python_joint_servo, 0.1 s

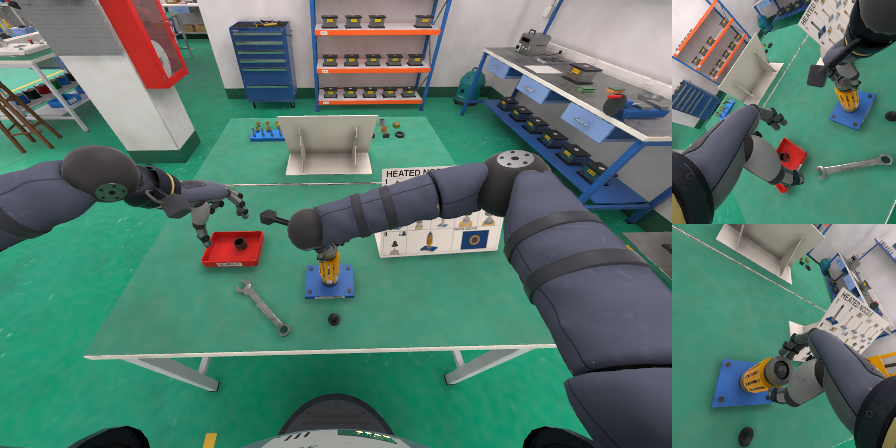R joints 90 7 -108 102 54 -92 121, 496 22 186, 0 0 -100, 93 -37 0, 54, tips 15 12 125, 23 81 126, 6 81 126, -10 41 65, -21 39 60. L joints 86 74 -80 127 77 -62 26, 465 239 309, 0 0 -100, -87 49 0, 80, tips 15 1 125, 24 -94 126, 6 -94 125, -10 -41 67, -21 -39 60. Torso joints 779. Base. Head 0 48. Camera 128 0 689, 67 0 -74, 0 -100 0
right.servo_j([1.574, 0.131, -1.878, 1.782, 0.940, -1.597, 2.120])
right.gripper.move(0.054)
right.move_thumb(0.015, 0.012, 0.125)
right.move_index(0.023, 0.081, 0.126)
right.move_middle(0.006, 0.081, 0.126)
right.move_ring(-0.010, 0.041, 0.065)
right.move_little(-0.021, 0.039, 0.060)
left.servo_j([1.501, 1.293, -1.405, 2.211, 1.346, -1.074, 0.460])
left.gripper.move(0.080)
left.move_thumb(0.015, 0.001, 0.125)
left.move_index(0.024, -0.094, 0.126)
left.move_middle(0.006, -0.094, 0.125)
left.move_ring(-0.010, -0.041, 0.067)
left.move_little(-0.021, -0.039, 0.060)
torso.move(0.779)
base.move(0.000, 0.000, 0.000)
head.move(0.001, 0.837)

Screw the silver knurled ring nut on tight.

right.servo_j([1.635, 0.272, -1.935, 1.911, 0.831, -1.277, 1.772])
right.move_middle(0.006, 0.082, 0.126)
right.move_ring(-0.010, 0.040, 0.066)
left.servo_j([1.511, 1.291, -1.399, 2.210, 1.356, -1.084, 0.458])
left.move_middle(0.006, -0.095, 0.125)
left.move_little(-0.021, -0.039, 0.059)
torso.move(0.775)
